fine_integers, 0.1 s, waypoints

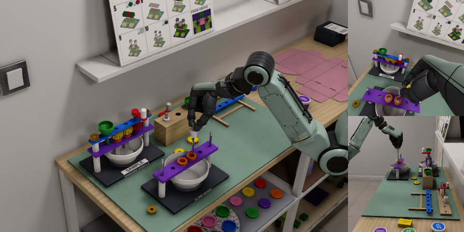R 570 168 233, 16 30 -94, 89 -46 0, 0, tips 19 44 148, 22 67 150, 8 54 76, -13 52 67. Base. Camera 115 1134 1000, 39 -72 -57, -87 -49 3
57011,16754,23344,-25065,-15208,-4365,0,1912,4377,14849,2176,6717,15011,811,5446,7583,-1340,5209,6722,0,0,0

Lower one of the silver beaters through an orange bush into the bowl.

57021,16823,23275,-25060,-15209,-4360,0,2294,5676,14449,2390,5534,14637,807,5355,7629,-1339,5217,6724,-8,0,1
